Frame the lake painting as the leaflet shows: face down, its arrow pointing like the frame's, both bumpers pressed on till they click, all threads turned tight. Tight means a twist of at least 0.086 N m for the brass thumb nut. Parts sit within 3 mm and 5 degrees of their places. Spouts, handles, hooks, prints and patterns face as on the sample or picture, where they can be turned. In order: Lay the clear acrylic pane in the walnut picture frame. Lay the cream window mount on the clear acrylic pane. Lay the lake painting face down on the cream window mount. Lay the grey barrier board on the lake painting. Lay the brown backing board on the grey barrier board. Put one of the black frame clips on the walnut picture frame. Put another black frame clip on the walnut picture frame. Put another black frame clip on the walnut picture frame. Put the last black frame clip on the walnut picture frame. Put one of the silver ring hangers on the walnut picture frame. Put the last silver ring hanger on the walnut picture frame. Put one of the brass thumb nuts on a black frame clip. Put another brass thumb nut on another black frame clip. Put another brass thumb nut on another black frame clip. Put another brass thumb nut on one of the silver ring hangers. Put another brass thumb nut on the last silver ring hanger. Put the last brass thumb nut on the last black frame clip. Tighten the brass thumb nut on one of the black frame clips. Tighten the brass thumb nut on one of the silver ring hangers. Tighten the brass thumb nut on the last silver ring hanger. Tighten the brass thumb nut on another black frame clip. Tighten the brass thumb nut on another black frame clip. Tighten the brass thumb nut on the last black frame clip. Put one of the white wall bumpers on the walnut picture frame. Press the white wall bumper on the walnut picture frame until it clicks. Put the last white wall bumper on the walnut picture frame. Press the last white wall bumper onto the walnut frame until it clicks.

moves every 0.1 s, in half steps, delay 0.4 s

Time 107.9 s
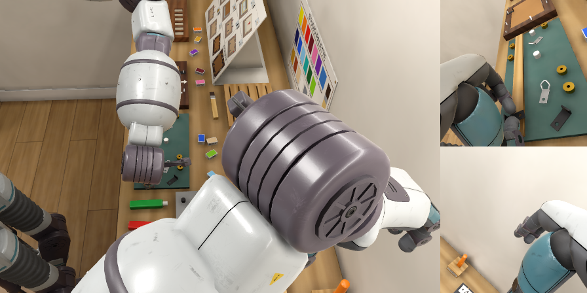C549 R539610311500600500594500533119t521486652i530630654m506630655e444626249 L457739429498600505536505407000t525456634i527429636m509445581e458637497

L540484600472504527500
L539484605468504529500
L533486607469504526500
L529488604473506521500
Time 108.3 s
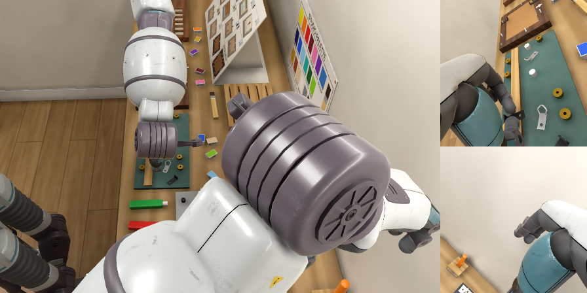C549 R539610310500600501594500533119t521486652i530630654m506630655e444627249 L462734442488599495533499405000t525456634i527429636m509445581e453629513

L522488604484506512500
L513486605494506501500
L505486603507506489500e453462550
L498488600518508480500e455458544
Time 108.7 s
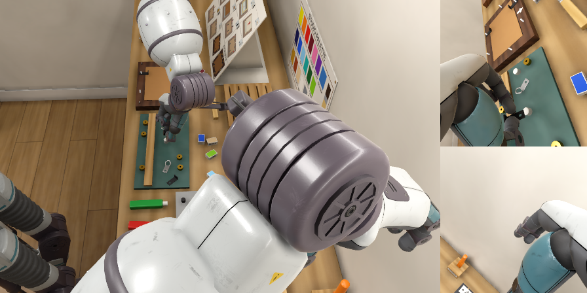C549 R539610311500600501594500533119t521486652i530630654m506630655e444627249 L469730464467591474531485406000t525456634i527429636m509445581e439623533

L490492598527508472500e454464540
L486498596531506467500
L486510588531506469500
L490522579528504473500
